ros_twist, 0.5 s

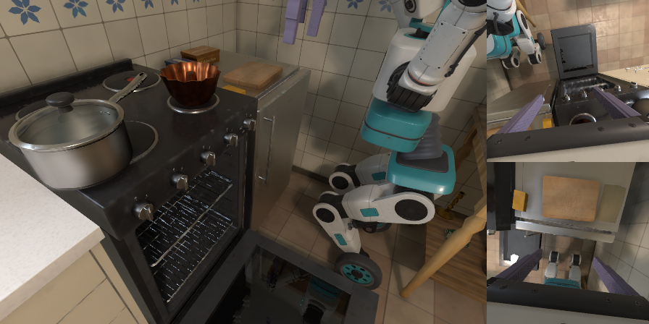R 440 11 1105, 0 0 -100, 0 -100 0, 128. L 307 426 1130, 4 6 -100, 1 100 6, 128. Camera 102 1008 1246, 40 -67 -63, -85 -53 3

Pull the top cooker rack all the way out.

right_twist: {linear: {x: 0.000, y: 0.000, z: 0.000}, angular: {x: 0.00, y: 0.00, z: 0.00}}
right_gripper: {position: 0.128}
left_twist: {linear: {x: 0.027, y: 0.138, z: -0.181}, angular: {x: 0.61, y: -0.32, z: -0.15}}
left_gripper: {position: 0.060}
